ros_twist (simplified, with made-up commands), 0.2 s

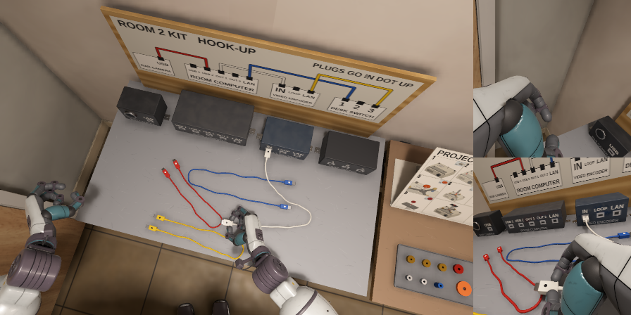R 482 -208 33, 28 63 -73, 91 -40 0, 6, tips 25 38 133, 27 74 136, 9 55 80. L 601 236 280, 60 -40 -69, -55 -84 0, 14, tips 24 -34 134, 26 -82 136, 9 -55 93. Base. Camera 395 -221 1160, 28 -3 -96, -10 -100 0

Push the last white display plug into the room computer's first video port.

right_twist: {linear: {x: 0.099, y: 0.023, z: 0.064}, angular: {x: -0.02, y: 0.00, z: -0.58}}
right_gripper: {position: 0.000}
right_thumb: {thumb_x: 0.000, thumb_y: 0.000, thumb_z: 0.000}
right_index: {index_x: 0.000, index_y: 0.000, index_z: 0.000}
right_middle: {middle_x: 0.000, middle_y: 0.000, middle_z: 0.000}
left_twist: {linear: {x: 0.000, y: 0.000, z: 0.000}, angular: {x: 0.00, y: 0.00, z: 0.00}}
left_gripper: {position: 0.013}
left_thumb: {thumb_x: 0.000, thumb_y: 0.000, thumb_z: 0.000}
left_index: {index_x: 0.000, index_y: 0.000, index_z: 0.000}
left_middle: {middle_x: 0.000, middle_y: 0.000, middle_z: 0.000}
cmd_vel: {linear: {x: 0.000, y: 0.000}, angular: {z: 0.00}}
